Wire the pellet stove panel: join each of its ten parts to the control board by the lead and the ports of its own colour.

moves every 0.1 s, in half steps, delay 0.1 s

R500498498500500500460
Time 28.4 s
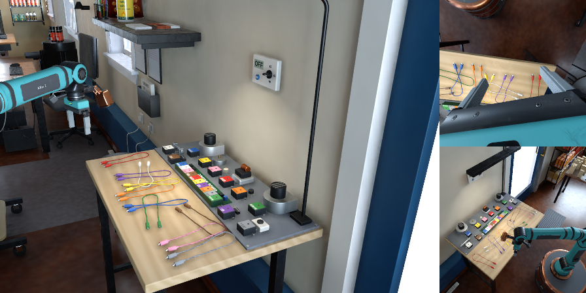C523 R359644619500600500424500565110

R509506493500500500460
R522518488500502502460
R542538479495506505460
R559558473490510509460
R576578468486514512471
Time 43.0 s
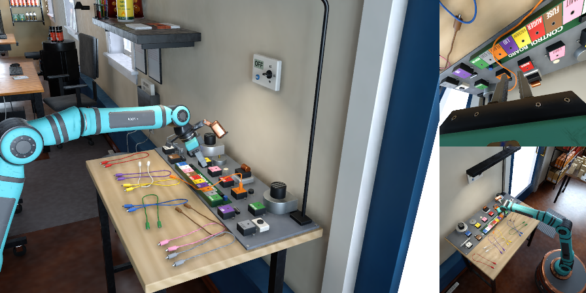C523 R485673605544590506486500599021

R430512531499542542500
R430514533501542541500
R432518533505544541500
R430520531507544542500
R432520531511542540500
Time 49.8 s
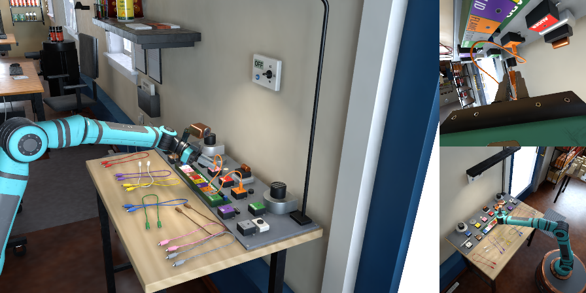C523 R496674600589538473529500596012

R470530483
R485512491
hold
hold
hold
R498512498
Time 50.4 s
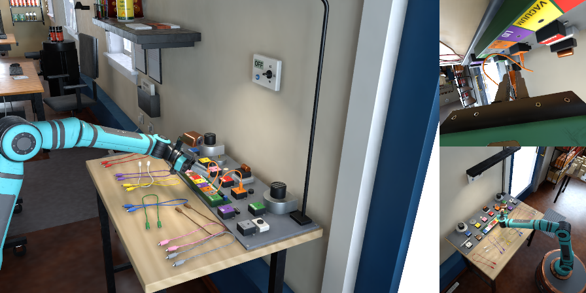C523 R491680597588538473529500596012

R498528498
R500542498
R500542498
R500534498
R498526498
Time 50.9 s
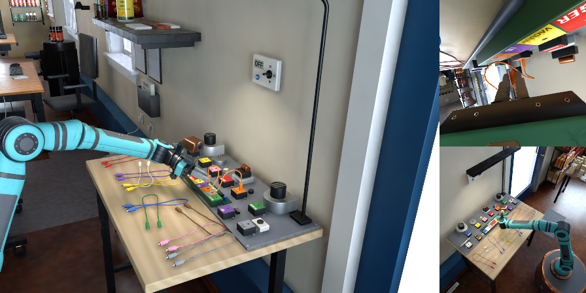C523 R492687597588538473529500596012

R498518498
R498514500
R498510500
R498508500
hold
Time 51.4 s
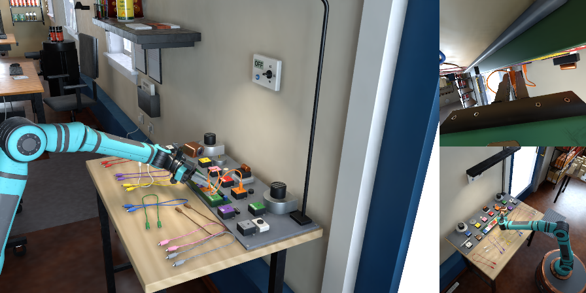C523 R491691597588538473529500596013

R500504498
hold
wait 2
R500508498
R500514498
R500518498
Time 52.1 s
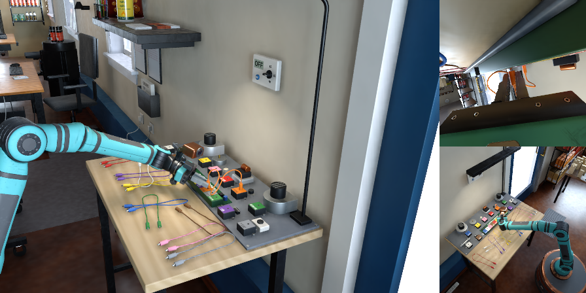C523 R491692597589538473529500596012

R500520498
R502520498
R502514498
R500504498
R498496498
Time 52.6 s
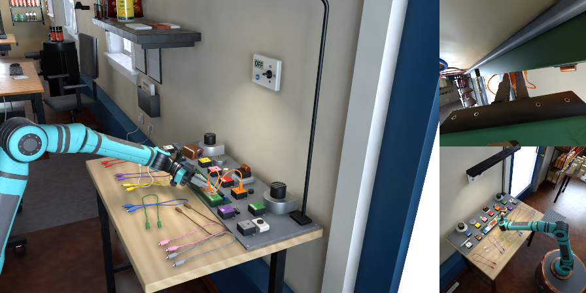C523 R491693597589537473529500596012

R498494498
hold
hold
R498494498500500498510
R498494498500500498508
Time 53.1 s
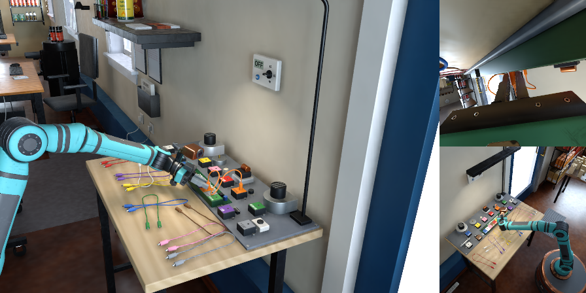C523 R491693597588538473529500596012

hold
hold
R496496499
R484482501
R467466501500498502500
R449456489503490509500
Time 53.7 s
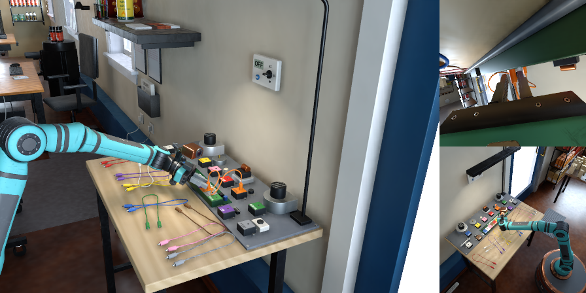C523 R491692597589538473529500596020

R442458474504480515500
R445468464506470525500
R453482464505462531500
R461490465504456537500
R461496467502454537500
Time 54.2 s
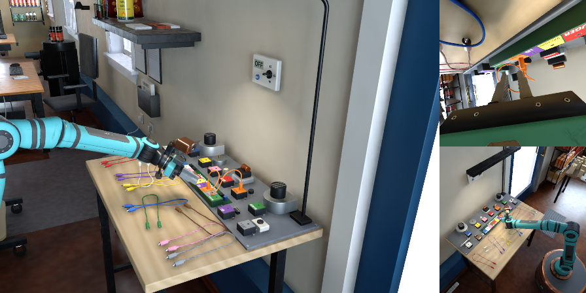C523 R479685592585552491511500599020

R463494465500454536500
R463496465498454536500
R465496466494454536500
R466500464492454537500
R465502466490454537500
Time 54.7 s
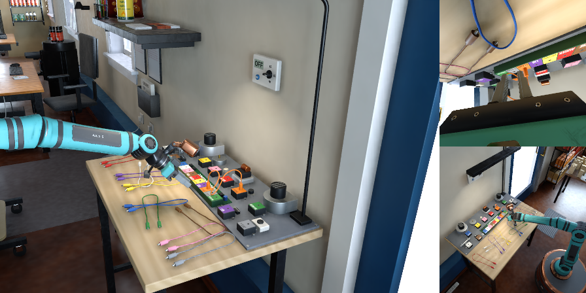C523 R472685584566573516477500597020

R463502465488454536500
R463502467486454534500
R463502465483454532500
R463504465481452531500
R464504463479452531500
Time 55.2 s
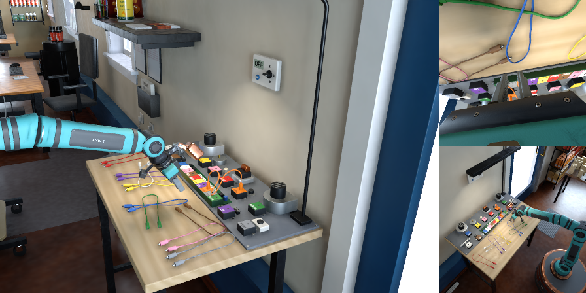C523 R464686577538589525445500584020

R464504463475454528500
R466506462473454526500
R466506464472454524500
R466508462470454523500
R466506462468456521500
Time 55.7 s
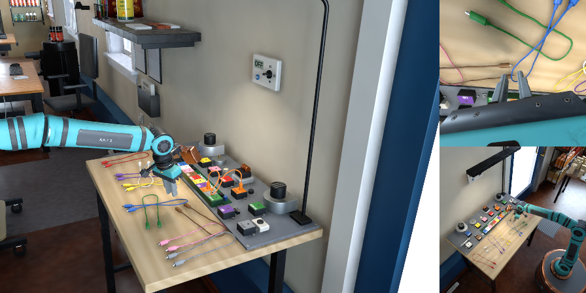C523 R457688569512598516420500560020

R466508462466456519500
R468508462465456516500
R468508462463454514500
R468508462464454510500
R466508464462454508500
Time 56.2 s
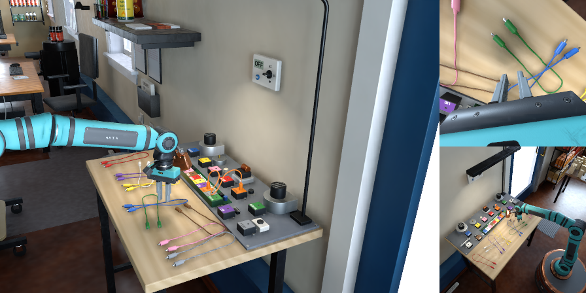C523 R450690561497600492404499529020

R466508462463454506500
R467510464463454504500
R468510462464456500500
R466512462464456498500
R464514460468464497500
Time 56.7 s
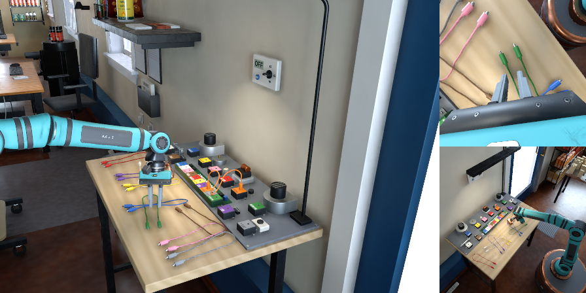C523 R443693553502593464400500495020

R466518460476472496500
R473518467486484498500
R482516477
R490510488498498500500
hold
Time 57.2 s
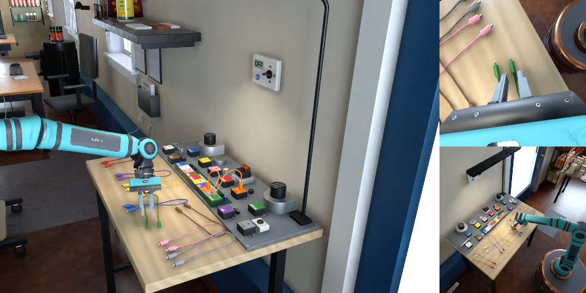C523 R438697546510588453402499479020

R498500498
hold
hold
R502504486500498500500
R504514474500496498500
R505524470
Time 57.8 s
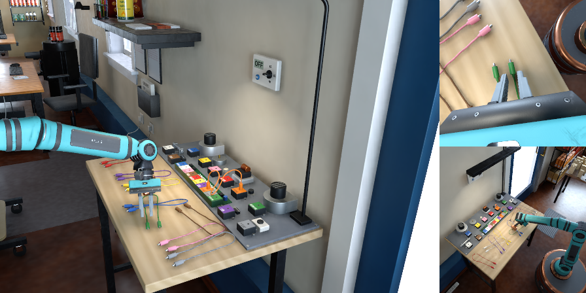C523 R438698546510587453402500478020

R504528474500496498500
R503524484
R502518490
R499510496
hold
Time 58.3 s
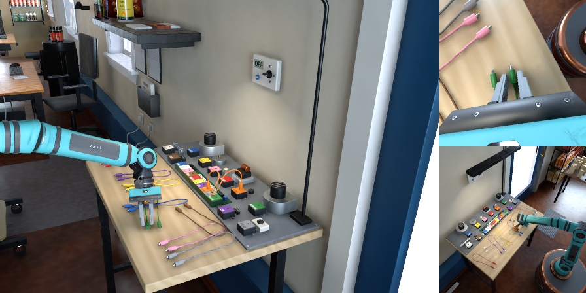C523 R439704541512587453403500476020

hold
hold
R498498500500500500479
hold
hold
hold
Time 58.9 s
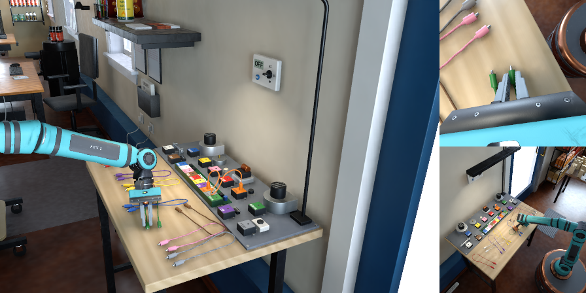C523 R439704541512587453403500476012

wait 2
R500476500502500500500
R500450502
R503414507508502501500
R506390515514502502500
R512368524527506507500
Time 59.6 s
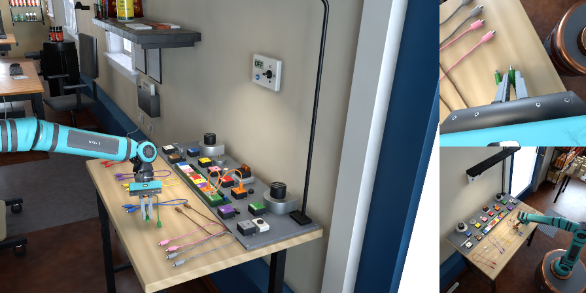C523 R439695541511589455403500476012

R515356531541508511500
R518350536551508513500
R520348540555508511500
R521350544557508510500
R523350546557510510500
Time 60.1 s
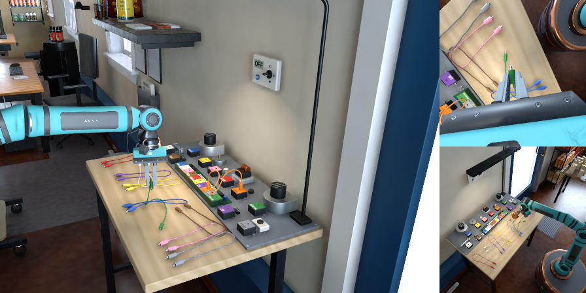C523 R443664549503599486402500482012

R523352546557510510500
R523350546557510510500
R523352546558508508500
R523350546558508506500
R523352544558508506500
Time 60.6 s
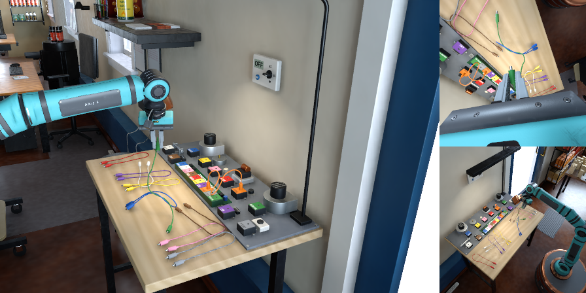C523 R449632559497596528401500488012

R522350538560510506500
R520348526560510506500
R515348505560510504500
R508364465558510504500
R498390425558510504500
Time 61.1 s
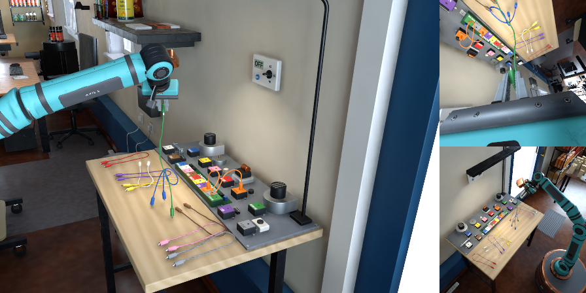C523 R453600564497575566400500495012

R487436386555510501500
R478482365549510500500
R477534362533508499500
R480574377518508501500
R491616411
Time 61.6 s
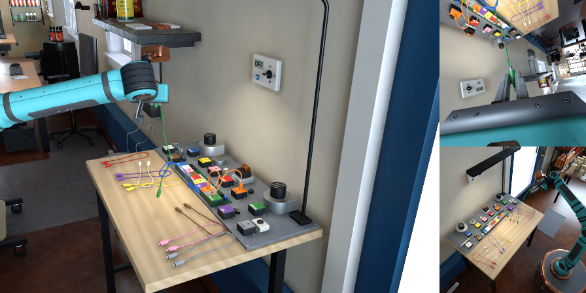C523 R451591542502549587400501502012

R500640449
R523652486
R545648512
R574634531
R595616540
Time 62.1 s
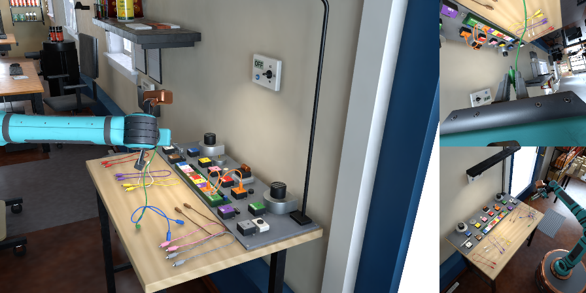C523 R455622532503546589400500504012

R614598548
R623582553
R630570556
R634562559
R636558559
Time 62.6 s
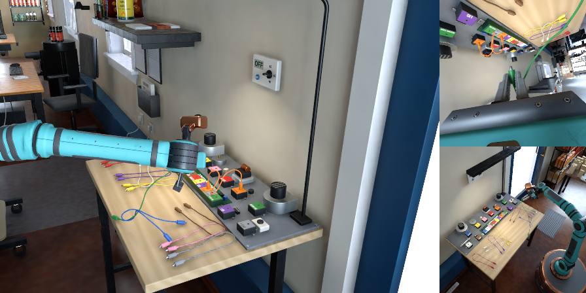C523 R478641541503547588400500504012

R636554559
R636554559
R636554559
R634560559
R632564559
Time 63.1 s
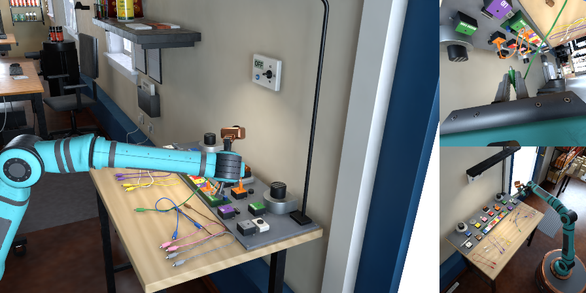C523 R512655555503547588400500504012

R627574556
R617582550
R589584537
R557578526
R524556512
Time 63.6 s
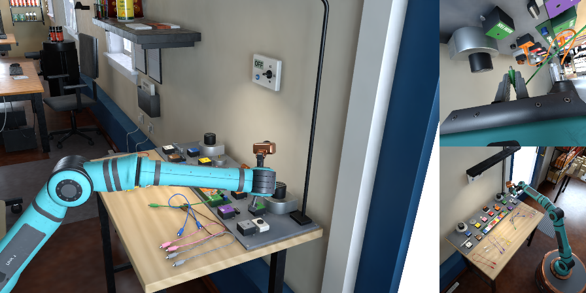C523 R537673566503547588400499504012

R507536505
R500518500
R498506500
hold
hold
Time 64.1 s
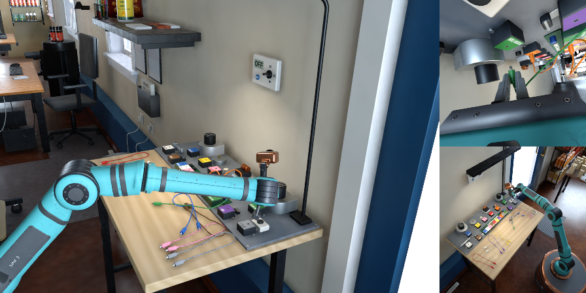C523 R539680567503546588400500504012

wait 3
R496494501
hold
hold
R496496499
hold
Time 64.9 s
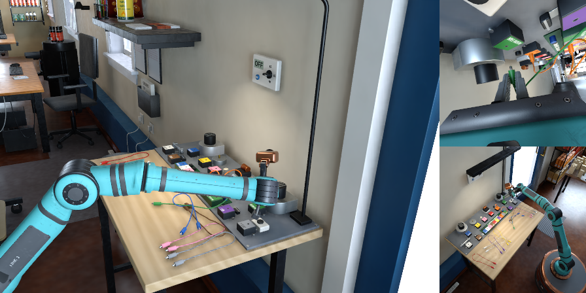C523 R539680567503547588400500504012

hold
R496512499
R496526499
R498538500
R498540500
R498534500
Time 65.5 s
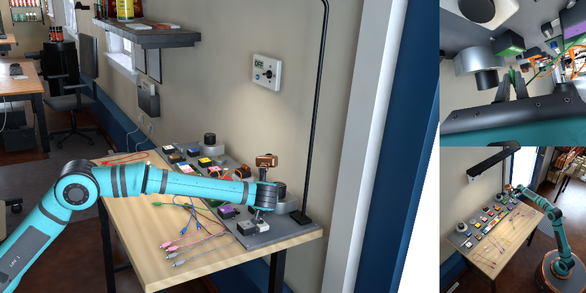C523 R539685567503546588400500504012

R496526501
R496518501
R496512499
R498510500
R498508500
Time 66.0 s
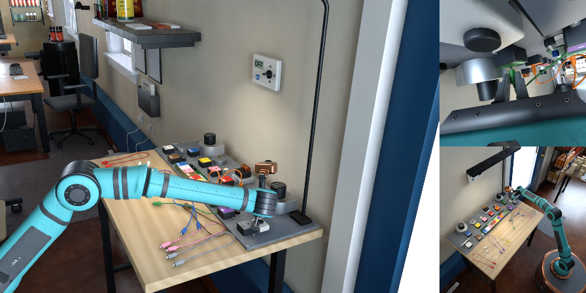C523 R539691567504546588400500504012

R498506500498500500500
hold
hold
hold
R496506499
R496512501
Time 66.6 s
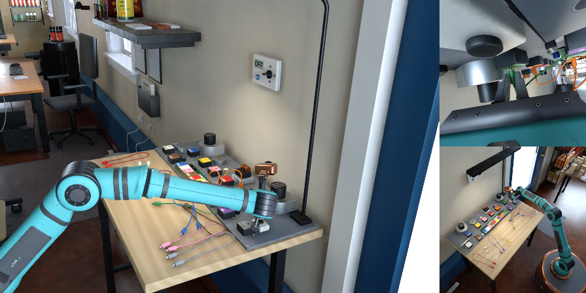C523 R539691567504547588400500504012

R496514501
R496516501
R496514501
R496508501
R496502499
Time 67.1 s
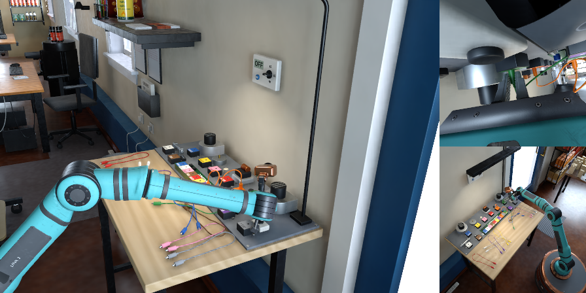C523 R539693567504546589400501504012

R496496499
R496494499
hold
hold
R496494499500500500510
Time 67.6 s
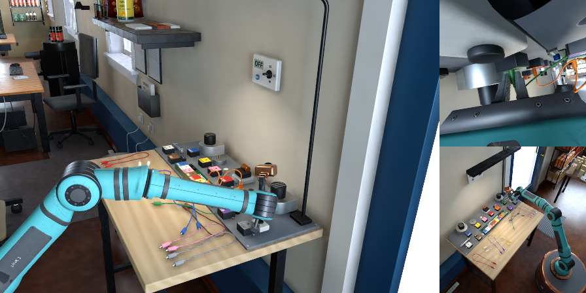C523 R539693567504547588400500504012

R496494499500500500509
hold
hold
R495488493
R491472480
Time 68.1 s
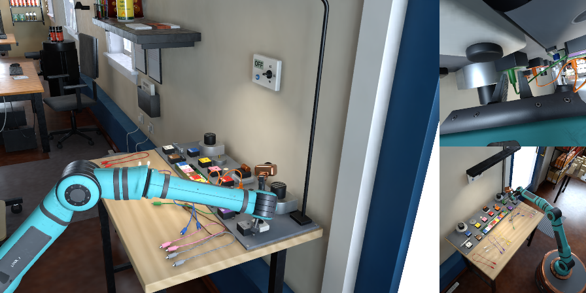C523 R539693567504547588400500504021

R472458475496504499500
R443454478490510500500
R421460489480520501500
R415472498471528503500
R420484505463536506500
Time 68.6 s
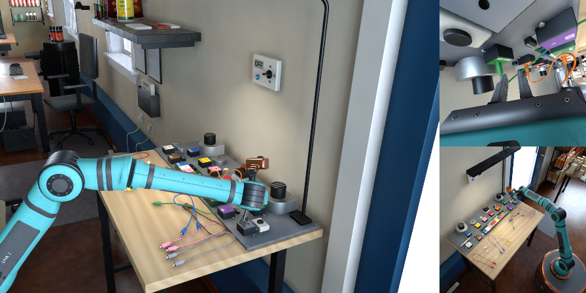C523 R529685563510553584401500512021

R426494508460540508500
R426498508460540509500
R426498508462540512500
R425500510461540516500
R425500512462540518500
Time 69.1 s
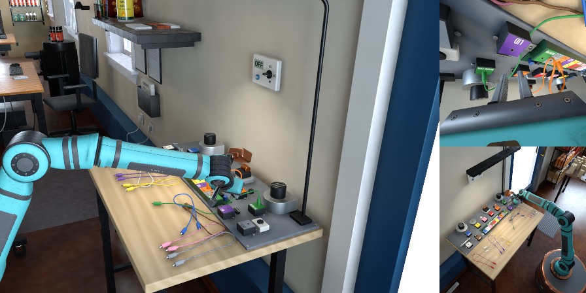C523 R513685565526576560408500540021

R427502512462540520500
R427502512464540520500
R427504512466540523500
R425504512469540525500
R425506512471540528500
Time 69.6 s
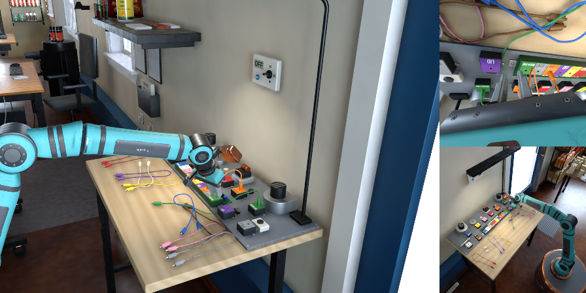C523 R498686568526592530424500565021

R427506514471540530500
R427508514472540532500
R427508514474540534500
R427508514478540535500
R427508514480538535500
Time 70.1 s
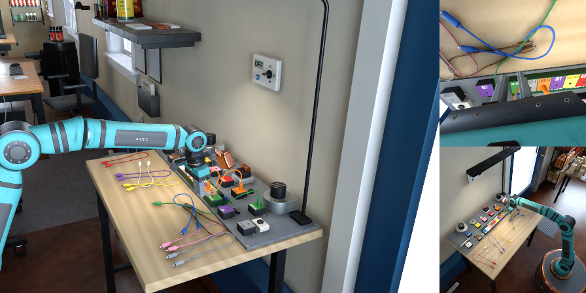C523 R484688571511599507445500583021

R425510514484538538500
R424510516485540540500
R424510516487540540500
R427510514489540541500
R427512514491538541500
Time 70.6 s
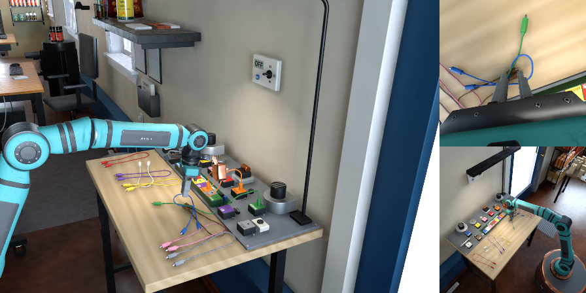C523 R467691575480598495475500597021

R424514516495540542500
R424516516498536538500
R424518516499528530500
R435518513501518520500
R454518510
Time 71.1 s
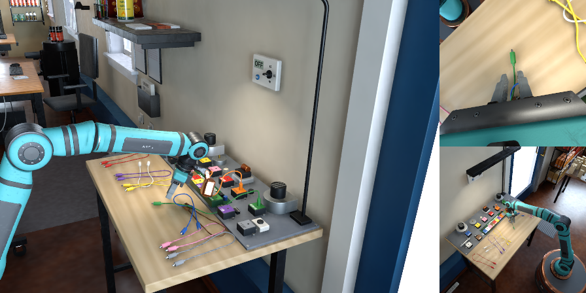C523 R451695578454589500500500600021

R473512506
R488506502
hold
hold
hold
R486504500500504500500
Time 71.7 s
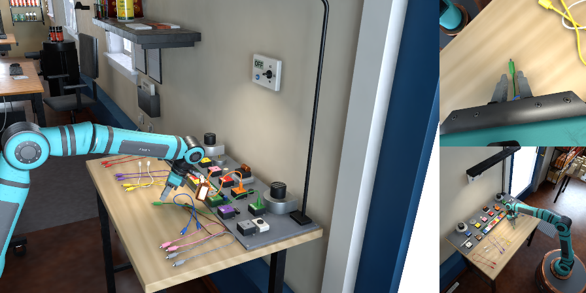C523 R447697579452588501503500600021

R474514500500508500500
R468524499500510500500
R472528499500508500500
R480526501
R488518500
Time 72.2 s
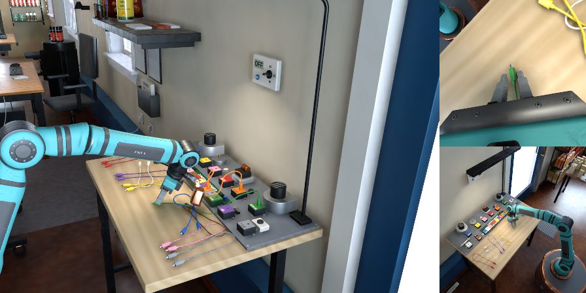C523 R442702579452587504508500600021

R494508501
R496502499
hold
R498498500500500500479
hold
